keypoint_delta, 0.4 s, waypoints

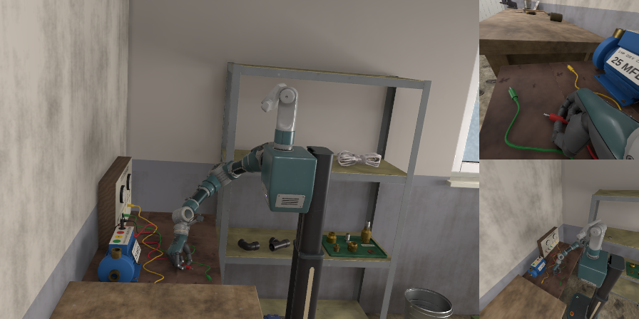R -143 854 1535, 41 89 -20, -51 4 -86, 1, tips 18 34 106, 19 57 108, 7 44 68, -10 40 61, -21 39 55. Base. Camera 851, 2 24 97, 100 -8 0

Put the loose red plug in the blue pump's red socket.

R500495500498500497503500505t500505498i501495498m500500496r500501496l500500498 B500500500
